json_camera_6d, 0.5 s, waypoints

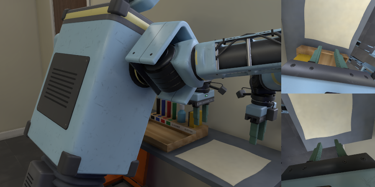R 385 149 800, -1 97 26, 77 -16 62, 41. L 241 109 970, 4 98 21, -77 16 -62, 42. Base. Camera 452, 0 -97 -23
{"right": {"position": [0.385, 0.149, 0.800], "rotation": [-0.639, -0.205, 0.742, 0.769, -0.156, 0.619], "gripper": 0.041}, "left": {"position": [0.241, 0.109, 0.970], "rotation": [0.638, 0.141, -0.757, -0.769, 0.163, -0.618], "gripper": 0.042}, "base": [0.000, 0.000, 0.000]}

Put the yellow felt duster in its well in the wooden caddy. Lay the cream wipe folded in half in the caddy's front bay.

{"right": {"position": [0.382, 0.252, 0.822], "rotation": [-0.639, -0.204, 0.742, 0.769, -0.156, 0.620], "gripper": 0.041}, "left": {"position": [0.241, 0.214, 0.992], "rotation": [0.638, 0.141, -0.757, -0.770, 0.162, -0.618], "gripper": 0.042}, "base": [0.000, 0.000, 0.000]}
